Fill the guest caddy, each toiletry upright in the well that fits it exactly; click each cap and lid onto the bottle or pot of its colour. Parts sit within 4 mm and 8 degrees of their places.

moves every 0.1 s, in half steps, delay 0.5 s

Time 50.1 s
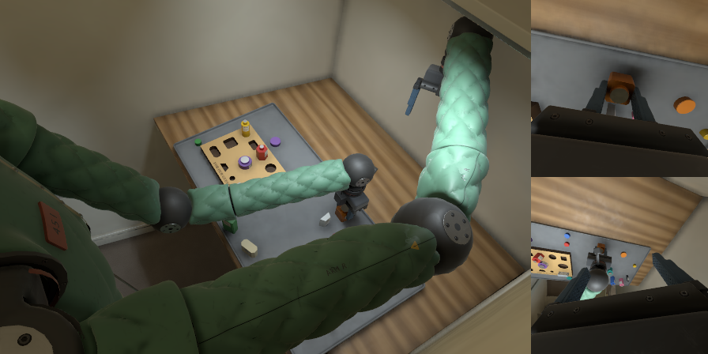C555 R602684416489596476585497448110e559636313 L559765399500600500546500411041e435716372

L419460560499498501500
L413468566
L410474569501498501500
L412478567
L409482567
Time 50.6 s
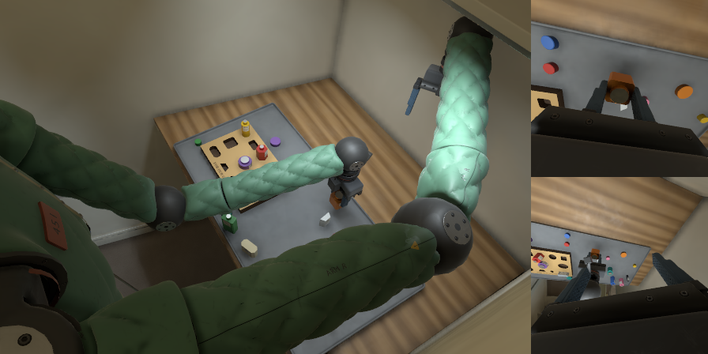C555 R602684416489596476585497448110e559636313 L551752404501600500546500411041e430718375

L409484567500498500500
L408488569
L410490566
L408494569
L406496570499498501500
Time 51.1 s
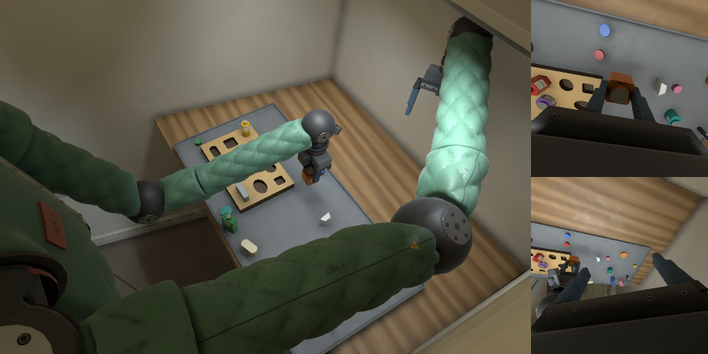C555 R602684416489596476585497448110e559636313 L530744420500600501547500412041e414724383

L407498569
L409500567500498500500
L409504567
L410510566
L409516567
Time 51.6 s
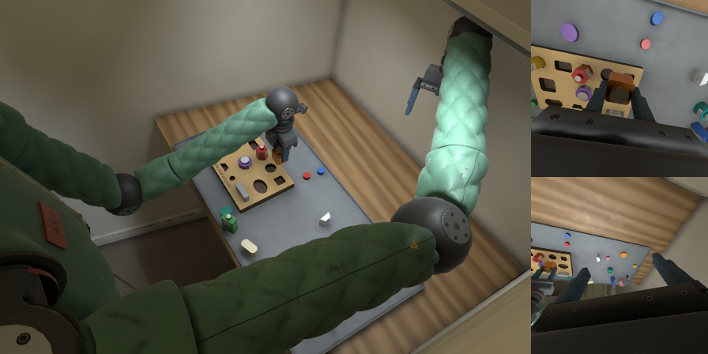C555 R602684416489596476585497448110e559636313 L507741438500600501548500412041e397727391

L419526560500498500500
L430536552
L447546538
L463552525
L480552511
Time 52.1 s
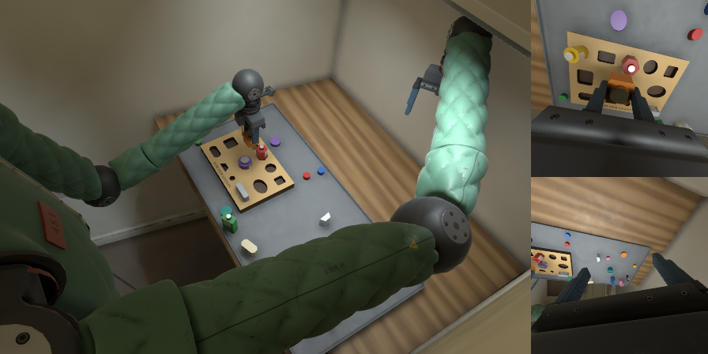C555 R602684416489596475585497448110e559636313 L484741456500600500549500413041e379727398

L491538503
L497524500
hold
L500502497
hold
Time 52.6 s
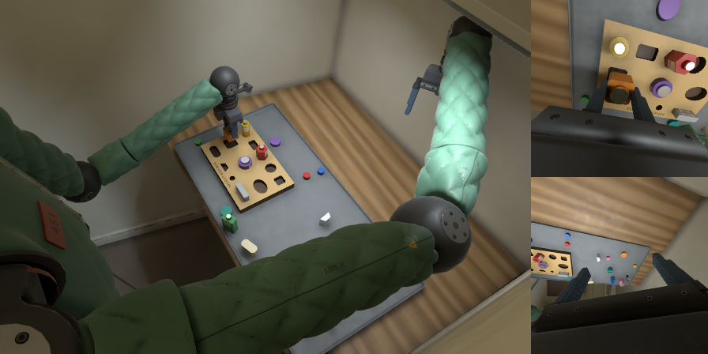C555 R602684416489596475585497448110e559636313 L468751468500600500550500413041e365727401

hold
hold
hold
L501498496
hold
hold
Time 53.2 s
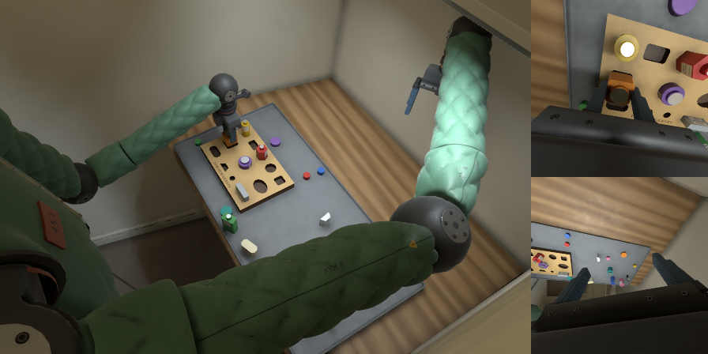C555 R602684416489596475585497448110e559636313 L467757468500600500550500413041e364727400

hold
L499502499
L497506497
L497510494501500501500
L499510496
L499510499
L499510499
L499510499
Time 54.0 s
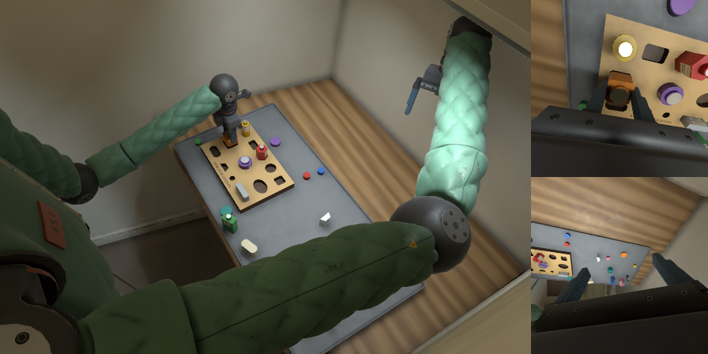C555 R602684416489596475585497448110e559636313 L467757468500600500550500413041e364727400

L499510499
L500510497
L500510497
L500510497
L499510499
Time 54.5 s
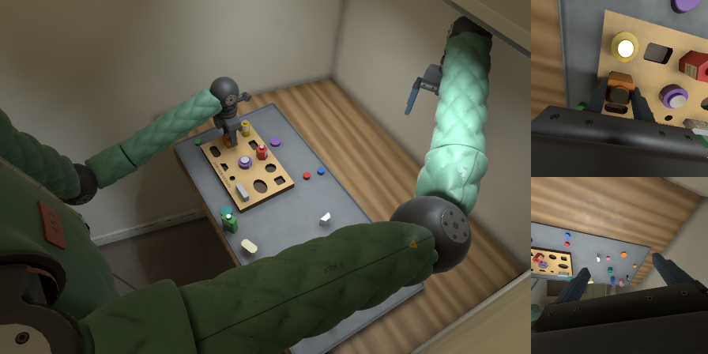C555 R602684416489596475585497448110e559636313 L467760468500600501550501413041e364727399

L499508499
L500508497
L500508497
hold
hold
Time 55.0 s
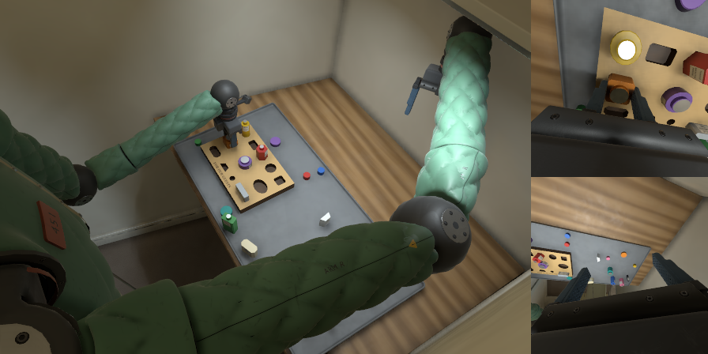C555 R602684416489596475585497448110e559636313 L467763468500600501550501413041e363728399

L499500499
hold
hold
hold
L499500499500500500515
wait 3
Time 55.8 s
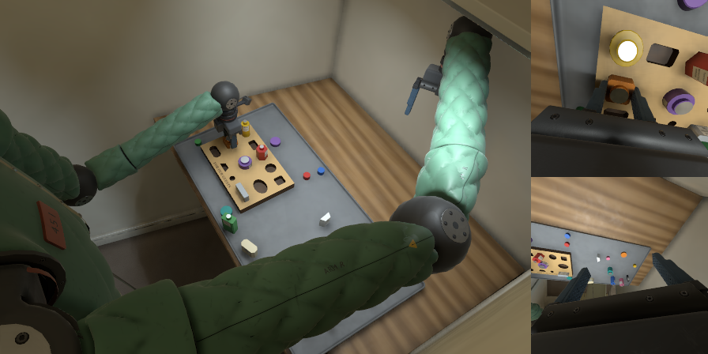C555 R602684416489596475585497448110e559636314 L467764468500600500550500413041e363728398

L500492497
L501476493
L504458482500498500500
L506444460500496500500
L510440439500494500520
L513444417500490500500
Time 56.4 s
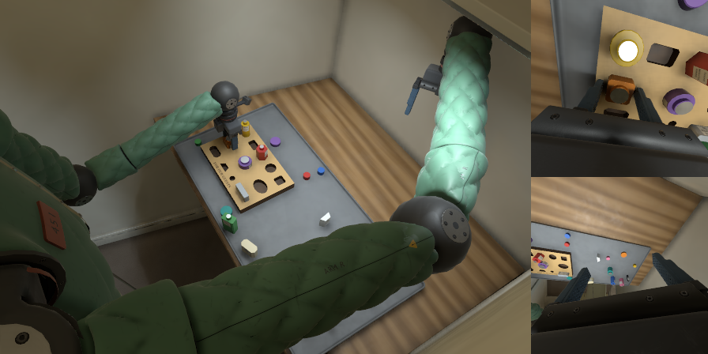C555 R602684416489596475585497448110e559636313 L467764468500600500550500413056e363728398

L519452397500490500500
L519464388500490497500
L521472384503488494500
L522476383503488492500
L521480381503488492500
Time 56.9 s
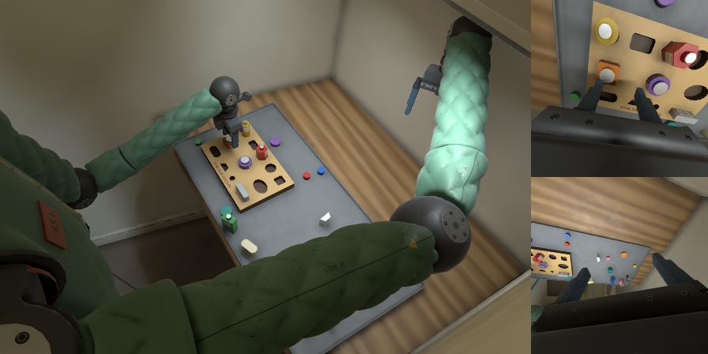C555 R602684416489596475585497448110e559636313 L469752459500600500552500415062e364728396

L522486380500488492500
L521490381501488493500
L521492381500488494500
L522498380500488497500
L522502383499488499500
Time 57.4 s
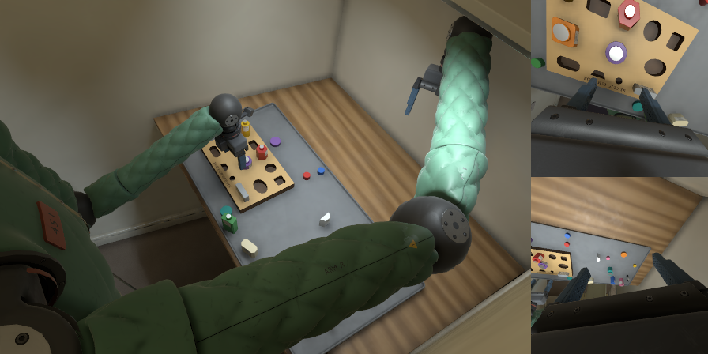C555 R602684416489596475585497448110e559636314 L474743431504600502561499421076e366733379

L521508381499488501500
L519518386497488503500
L519528391496488507500
L515540404494490511500
L513550425494492511500
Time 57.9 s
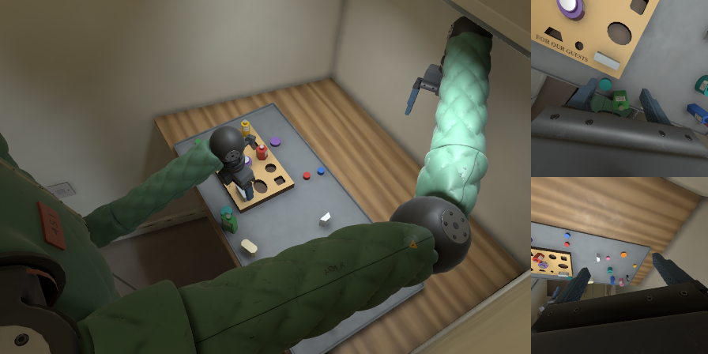C555 R602684416489596475585497448110e559636314 L480741400509600504569497428076e367736358

L508560448496496507500
L502558470497498503500
L499546487
L499532496
L499516499500500500500
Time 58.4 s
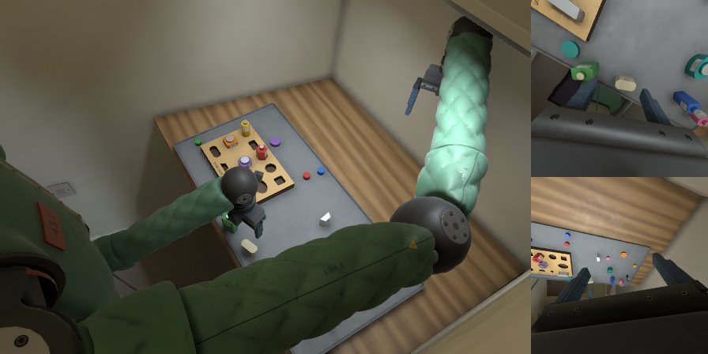C555 R602684416489596476585497448110e559636314 L485748374502600502576499435076e370735338

hold
hold
L499500501
hold
hold
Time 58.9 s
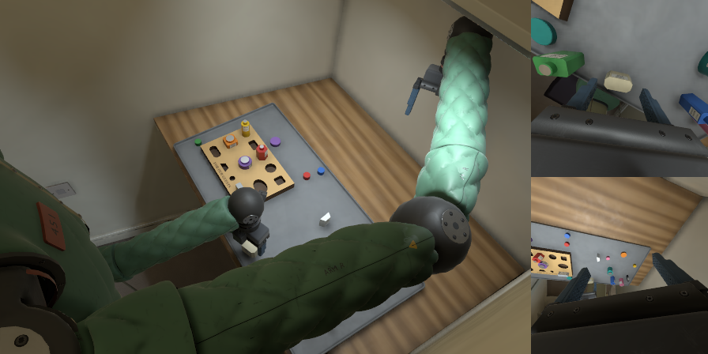C555 R602684416489596476585497448110e559636314 L486759368500600500577500436076e369735333

L497500503
hold
hold
L497502500
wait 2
L497512500
L496524499
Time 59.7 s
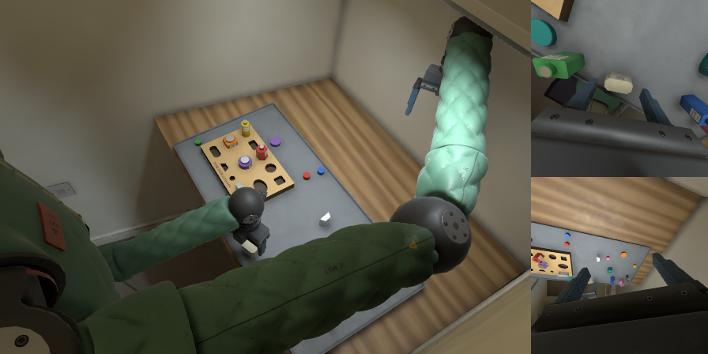C555 R602684416489596476585497448110e559636314 L486759368500600500577500436076e369735333

L496530499
L496526499500498500481
L497518500
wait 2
L497502500500500500460
L497502500500500500460
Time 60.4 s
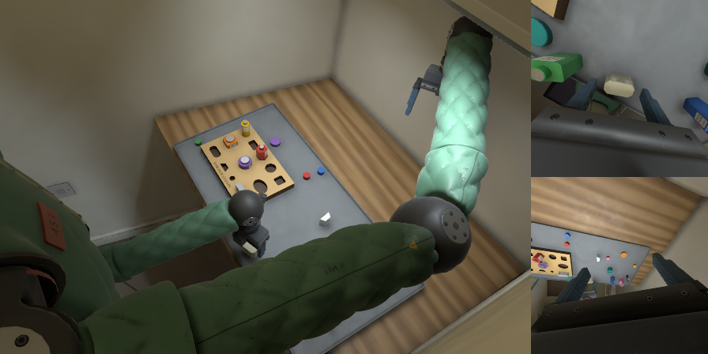C555 R602684416489596476585497448110e559636314 L486763368500600500577500436076e368735333

L497500500500500500490
L497488500500502500490
L497470500500502500490
L496444507
L493426518
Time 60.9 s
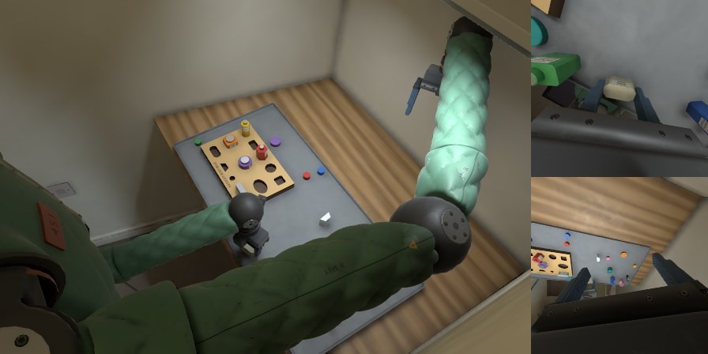C555 R602684416489596476585497448110e559636314 L486765368500600500578500437052e367735333

L486422534503504494500
L478424549504506490500
L470436569506508486500
L465446587507510485500
L460460599507512487500
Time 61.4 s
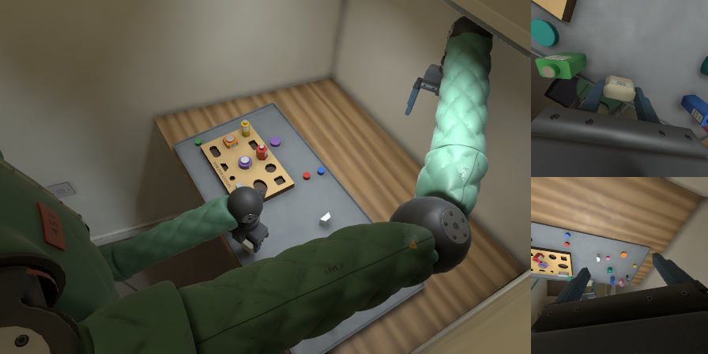C555 R602684416489596476585497448110e559636314 L485758369500600500577500436051e368735333

L457474607504512493500
L457486610503512497500
L458494614503512500500
L458502614503512503500
L461508611500512506500
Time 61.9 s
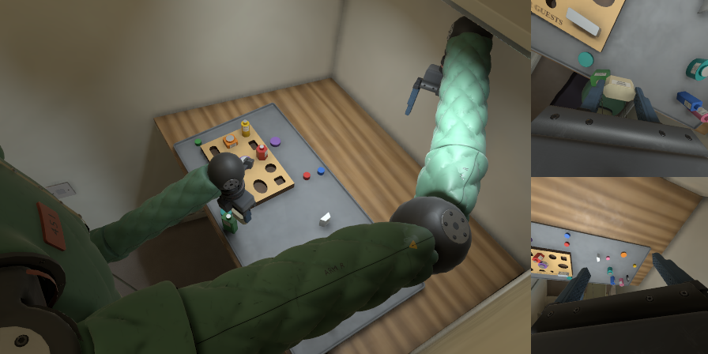C555 R602684416489596476585497448110e559636314 L479740386510599504572496431051e365736342

L459510613499514507500
L459512613499514507500
L459518610499512510500
L461524611497512511500
L464532603497512511500
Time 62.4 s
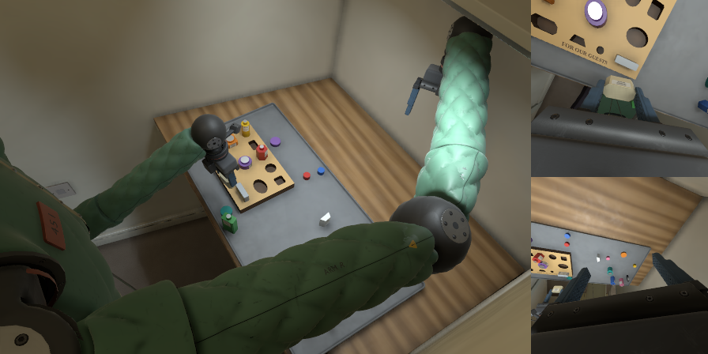C555 R602684416489596476585497448110e559636314 L468738414511599505564496424051e358735361

L467540597499512510500
L472550575500508506500
L480556551499506501500
L488550525
L496538510
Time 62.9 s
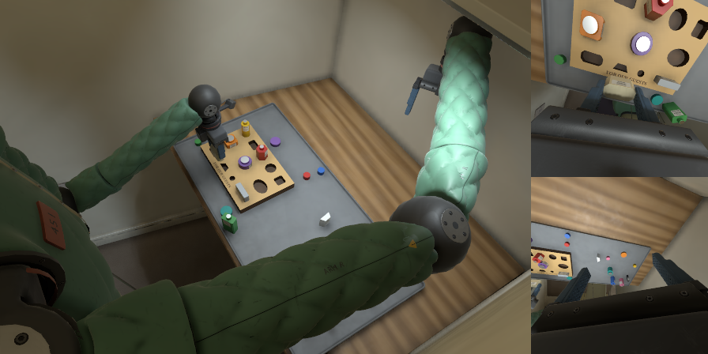C555 R602684416489596475585497448110e559636314 L459743443503600501555499417051e354732383

L499522499
hold
hold
hold
hold
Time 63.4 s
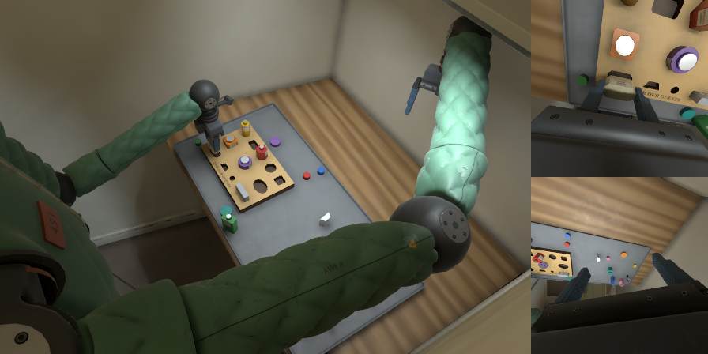C555 R602684416489596475585497448110e559636313 L453755458500600499550500414051e350728393

hold
L500500497
L501500496
hold
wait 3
L499504499
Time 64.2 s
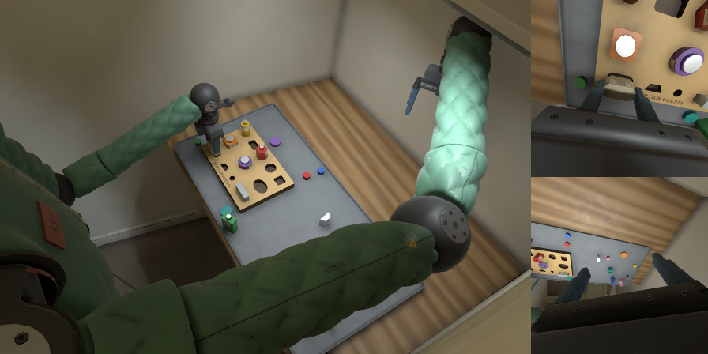C555 R602684416489596475585497448110e559636314 L453757458500600500550500414051e349729392

L500510500
L501512499
L501510499
L500510497
L497510497
L497512497
L499512499
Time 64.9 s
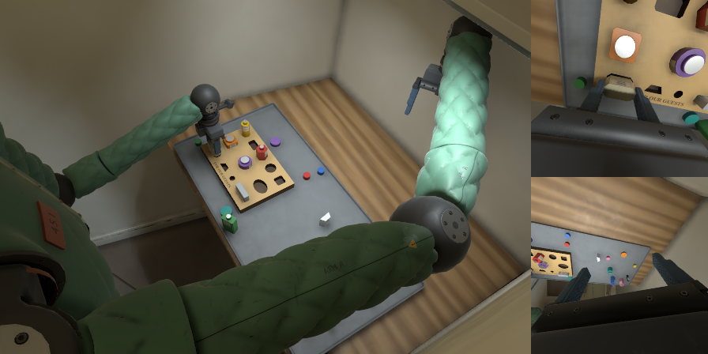C555 R602684416489596475585497448110e559636314 L454759458500600500550500414051e349729392

L500512497
L500510497
L500510497
L499508499
hold
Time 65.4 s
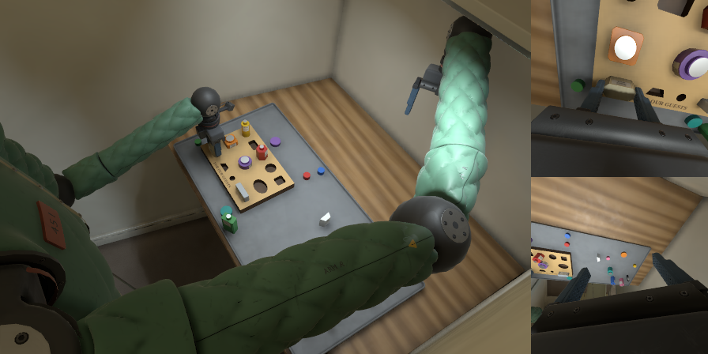C555 R602684416489596475585497448110e559636314 L454761458500600500550500414051e349729391

hold
L499502499501500499515
hold
L499502499500500500500
hold
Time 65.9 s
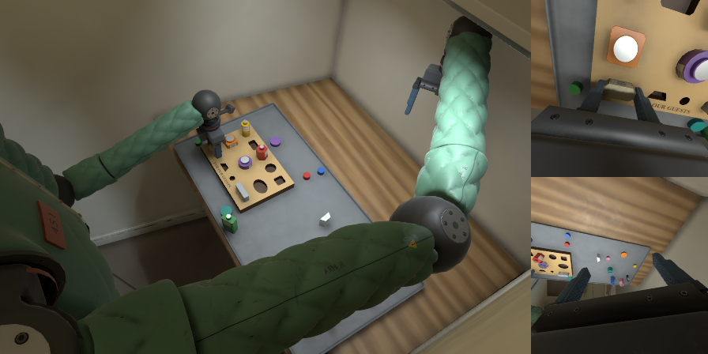C555 R602684416489596475585497448110e559636314 L454764458500600500550500414051e349729391

L500498497
L501482493
L502462487500498500500
L506446466500494500500
L513440439500488500500
L519444414500484500500
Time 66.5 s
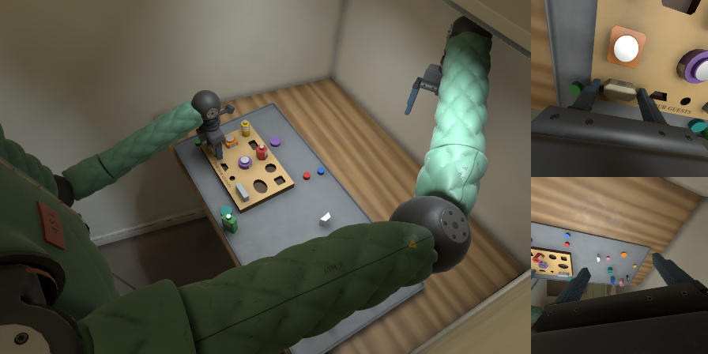C555 R602684416489596475585497448110e559636314 L454764458500600500550500414066e349729391

L522454400500480500500e534520435
L525466388501478499500
L526472384501478496500
L525478380503478492500
L524480384503478492500
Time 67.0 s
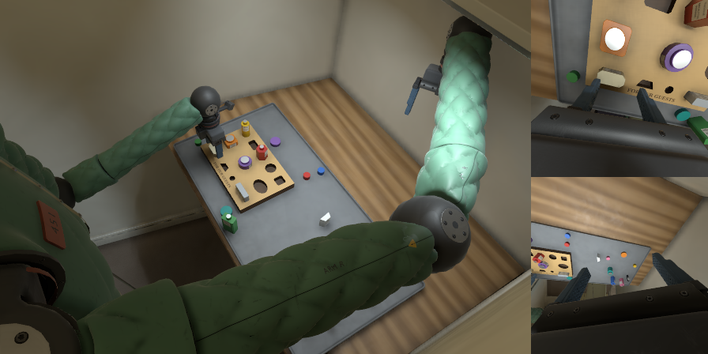C555 R602684416489596475585497448110e559636314 L455756454500600500553500415066e350730388

L524486381501476493500
L526488384500476494500
L526494387500478497500
L524500393499480499500
L518512415496484504500
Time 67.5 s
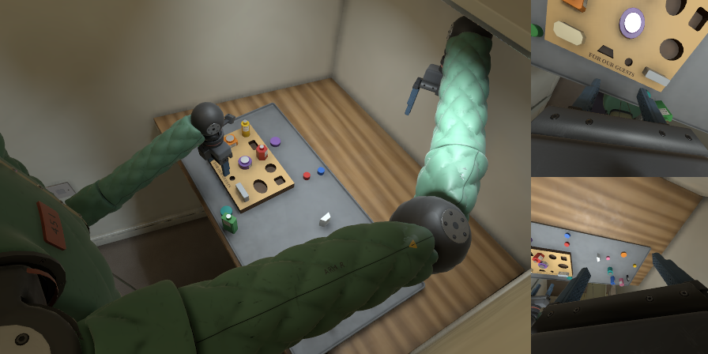C555 R602684416489596475585497448110e559636314 L461746427503600501567499426066e356735368

L513524436493488510500
L507530468494494511500
L502528487496498507500
L496520499499500504500
L497508500
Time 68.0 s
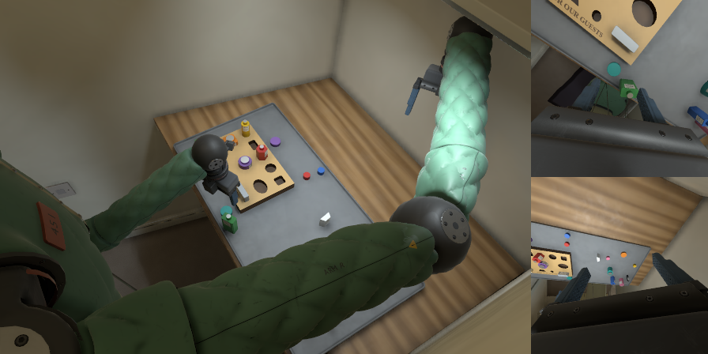C555 R602684416489596475585497448110e559636314 L468742396507600504582496442066e359736344

hold
hold
hold
hold
L497502500
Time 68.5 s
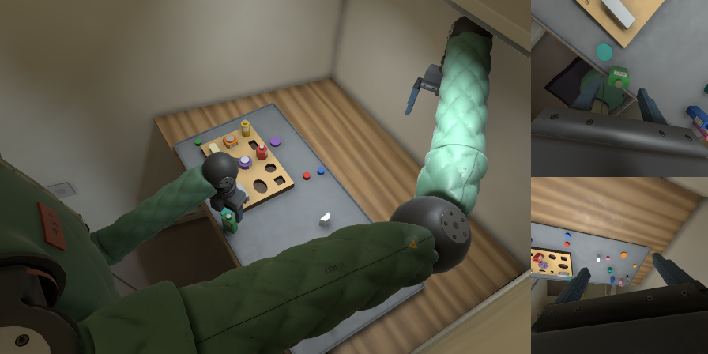C555 R602684416489596475585497448110e559636314 L470749387500600500585500447066e362735337

L497502503
hold
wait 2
L497514500
L499530499499498499500
L499540499
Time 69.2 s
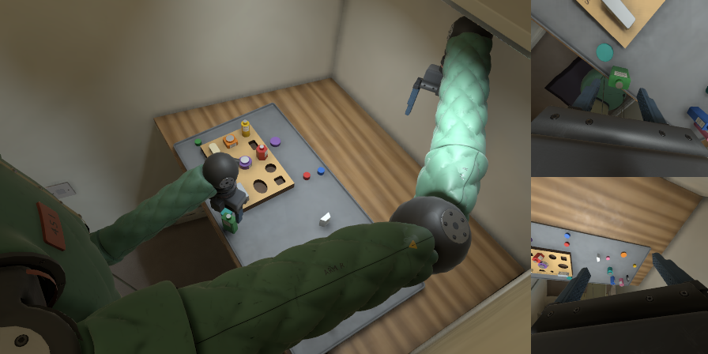C555 R602684416489596476585497448110e559636314 L470749387500600500585500447066e362735337

L499540499
L497536500
L497526500500500500481
L499514499
L499508499
hold
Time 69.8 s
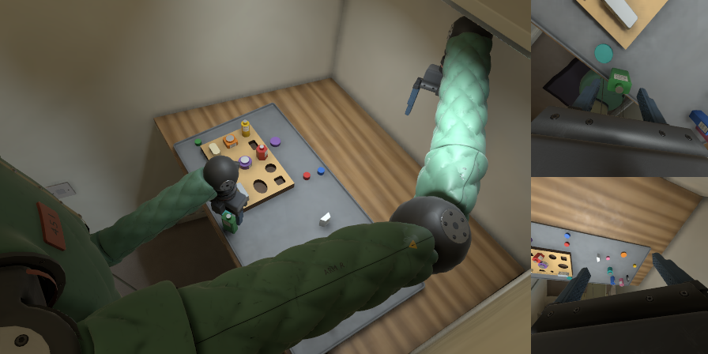C555 R602684416489596476585497448110e559636314 L470754387500600500585500448066e361735336

hold
L499500499500500500460
L499500499500500500460
L499500499500500500490
L497500500501500499490
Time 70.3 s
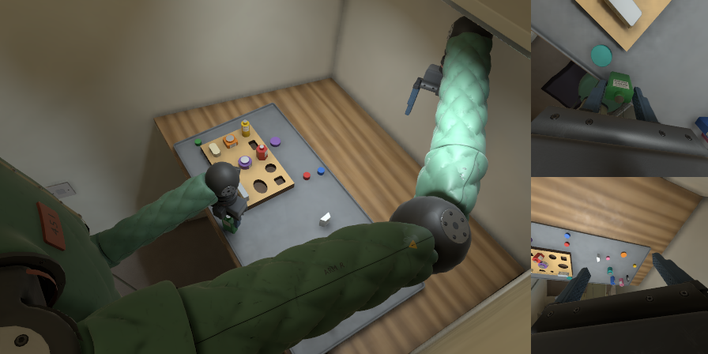C555 R602684416489596476585497448110e559636314 L470759387500600500585500448047e360735336

L497498500501500499490
L499484501
L500468506500502500500
L503450525501506499500
L505438548501510496500
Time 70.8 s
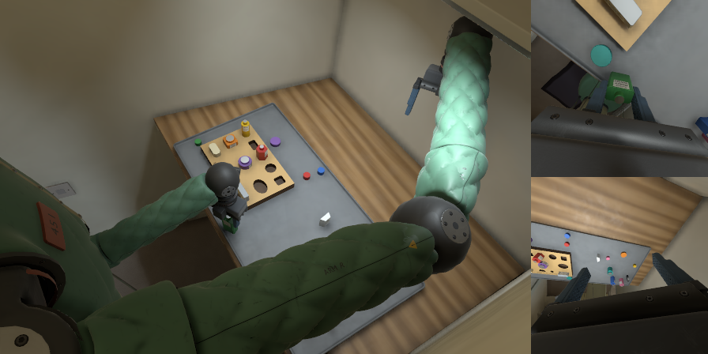C555 R602684416489596476585497448110e559636314 L470760387500600500585500448041e360735336

L512438575504514490500
L515446592507516487500
L515456603509518489500
L517464606506520492500
L520470612506520494500
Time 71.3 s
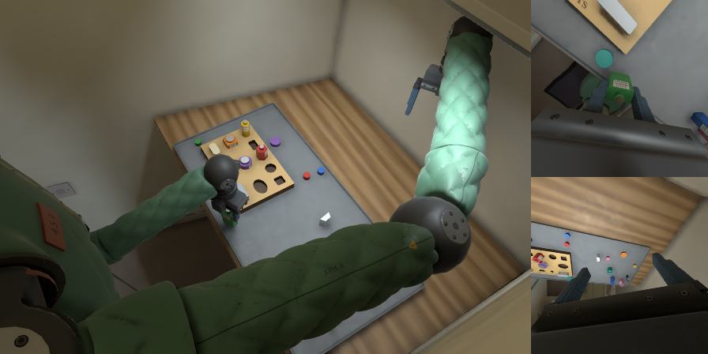C555 R602684416489596476585497448110e559636314 L471754389501600501584500446041e361735338

L522474610506520497500
L522480610503520500500
L522482610501520501500
L523488606501520504500
L523492606500520506500
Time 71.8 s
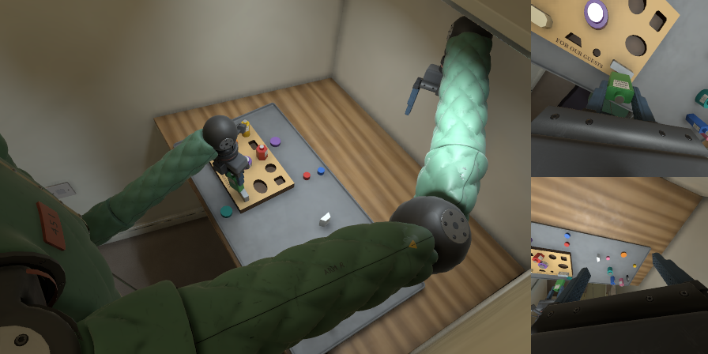C555 R602684416489596476585497448110e559636314 L475740415510599504574496433041e366736358

L525502605497518508500
L523512601496518510500
L521528578496514510500
L514540557496510510500
L507554530499506507500
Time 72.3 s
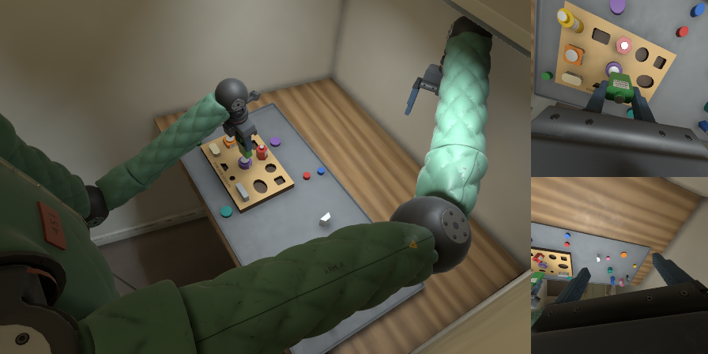C555 R602684416489596475585497448110e559636314 L482736444509599505561498421041e374732384

L501560510
L500550500
L500534497
L499516499
hold
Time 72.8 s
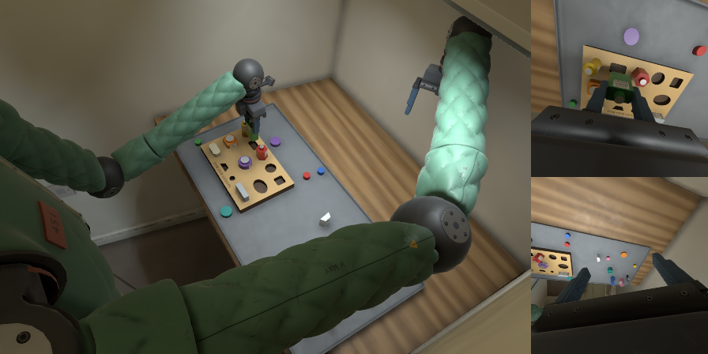C555 R602684416489596475585497448110e559636313 L487742465500600499551499414041e383725403

L499500499
hold
hold
hold
L499498496
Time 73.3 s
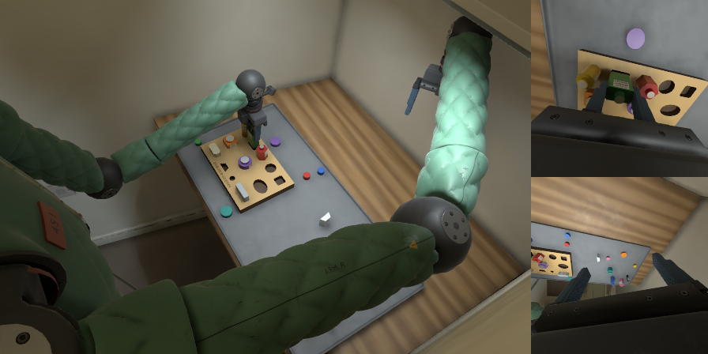C555 R602684416489596475585497448110e559636313 L487751466500600500550500413041e382725403

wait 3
L499502499
L501506499499500499500
L501510499
L500512500
L499512499
L499512499
L499510499
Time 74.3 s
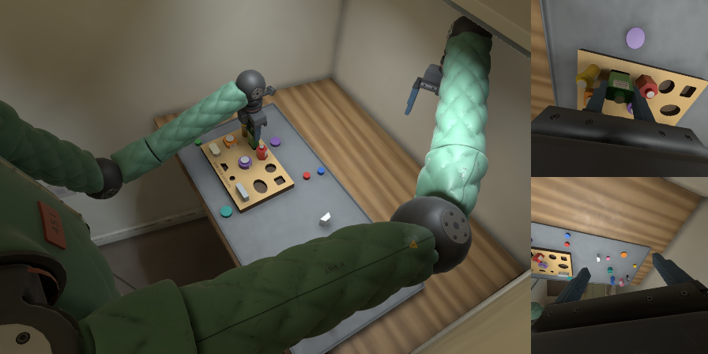C555 R602684416489596475585497448110e559636313 L487751465500600500550500413041e381725403

L499512499500500500500
L499512499
L500512497
L499510499
L499510499
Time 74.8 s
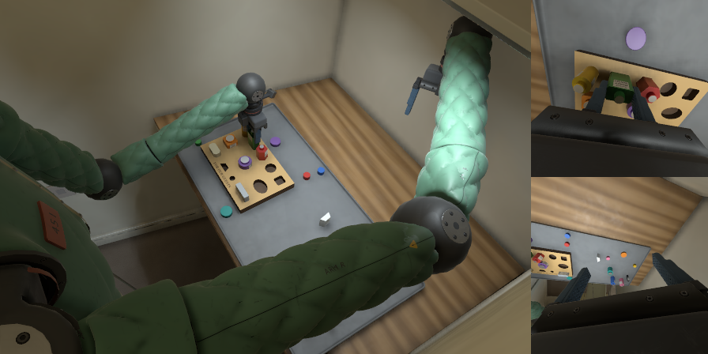C555 R602684416489596475585497448110e559636313 L487755465500600499550499413041e381726402

L499508499
hold
hold
L499500499
hold
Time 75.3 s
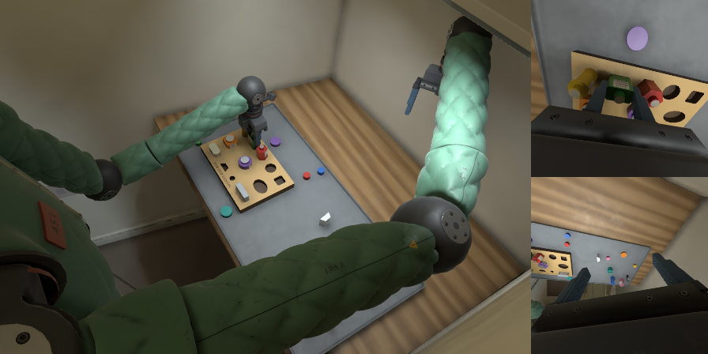C555 R602684416489596475585497448110e559636313 L487758465500600499550499413041e381726402

hold
hold
hold
hold
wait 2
L499500499500500500510
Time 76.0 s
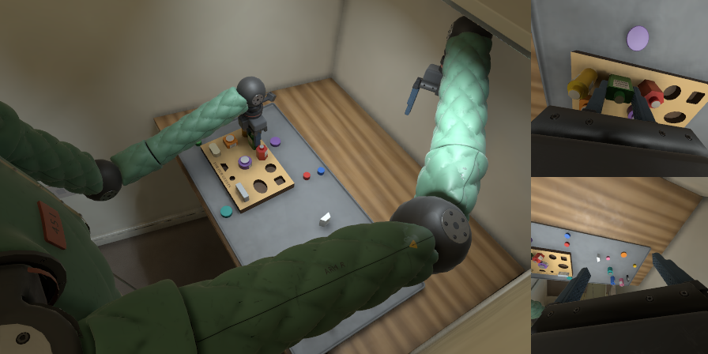C555 R602684416489596475585497448110e559636313 L487758465500600499550499413041e381726401

L499500499500500500507
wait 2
L499496499
L499480499
L501464496
L502454487500502500500
L504450473500506500500
L510454448500510500500
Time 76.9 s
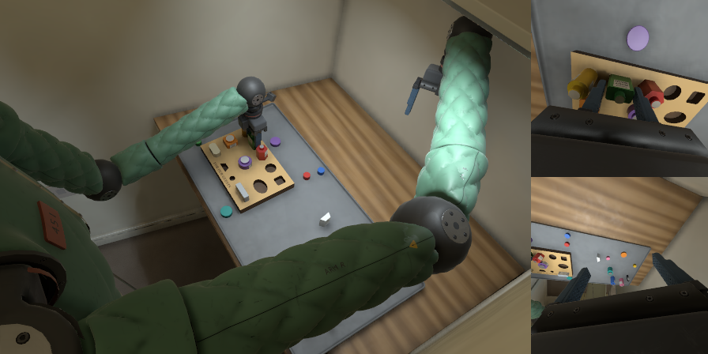C555 R602684416489596475585497448110e559636313 L487758465500600499550499413048e381726401

L518458424500514500506
L521468404500518500500
L522474394501522499500
L524480387501522496500
L524484387500522494500
